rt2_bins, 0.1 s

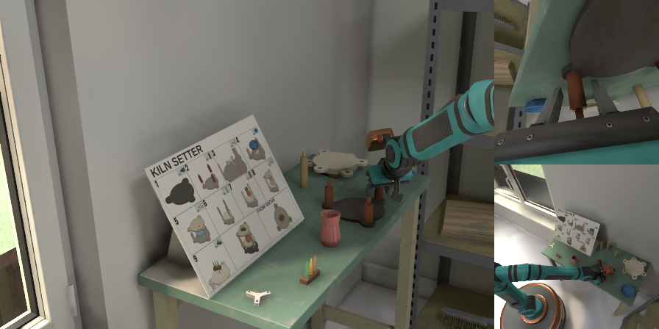R 729 -80 36, 65 -8 -76, 13 99 0, 48. Camera -683 848 789, 87 -33 -37, -37 -93 -3

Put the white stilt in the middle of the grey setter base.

0 126 129 131 128 128 128 143
